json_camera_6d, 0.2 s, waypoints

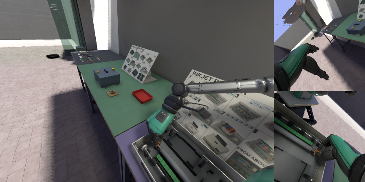R 85 203 396, -1 86 51, -80 30 -52, 0, tips 17 37 124, 17 57 126, 7 45 63, -10 43 56, -22 42 51. L -523 -85 191, -17 60 78, 30 79 -54, 96, tips 15 12 123, 21 -106 124, 4 -106 125, -13 -107 122, -28 -104 102. Base. Camera 441, 6 -83 -55
{"right": {"position": [0.085, 0.203, 0.396], "rotation": [0.602, 0.412, -0.684, -0.798, 0.300, -0.522], "gripper": 0.000, "thumb": [0.017, 0.037, 0.124], "index": [0.017, 0.057, 0.126], "middle": [0.007, 0.045, 0.063], "ring": [-0.010, 0.043, 0.056], "little": [-0.022, 0.042, 0.051]}, "left": {"position": [-0.523, -0.085, 0.191], "rotation": [0.939, -0.136, 0.315, 0.296, 0.788, -0.540], "gripper": 0.096, "thumb": [0.015, 0.012, 0.123], "index": [0.021, -0.106, 0.124], "middle": [0.004, -0.106, 0.125], "ring": [-0.013, -0.107, 0.122], "little": [-0.028, -0.104, 0.102]}, "base": [0.000, 0.000, 0.000]}

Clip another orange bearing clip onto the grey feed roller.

{"right": {"position": [0.086, 0.213, 0.403], "rotation": [0.596, 0.408, -0.692, -0.803, 0.292, -0.519], "gripper": 0.000, "thumb": [0.017, 0.050, 0.120], "index": [0.018, 0.043, 0.121], "middle": [0.007, 0.045, 0.062], "ring": [-0.010, 0.043, 0.055], "little": [-0.021, 0.041, 0.051]}, "left": {"position": [-0.523, -0.085, 0.192], "rotation": [0.939, -0.136, 0.315, 0.296, 0.788, -0.540], "gripper": 0.096, "thumb": [0.015, 0.012, 0.123], "index": [0.021, -0.106, 0.124], "middle": [0.004, -0.106, 0.125], "ring": [-0.013, -0.107, 0.122], "little": [-0.028, -0.104, 0.102]}, "base": [0.000, 0.000, 0.000]}
